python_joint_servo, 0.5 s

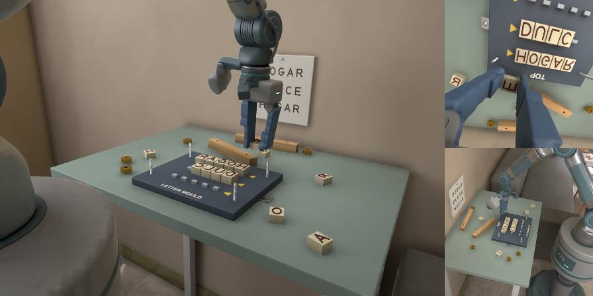R joints 57 34 106 3 39 -7, 329 -448 83, 3 0 -100, 79 61 3, 28. Torso joints 151. Base. Camera -348 -220 311, 92 -22 -32, -22 -97 2
arm.servo_j([0.997, 0.590, 1.846, 0.048, 0.686, -0.115])
arm.gripper.move(0.028)
torso.move(0.151)
base.move(0.000, 0.000, 0.000)

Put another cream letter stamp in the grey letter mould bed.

arm.servo_j([0.845, 0.480, 2.067, 0.123, 0.594, 0.889])
arm.gripper.move(0.016)
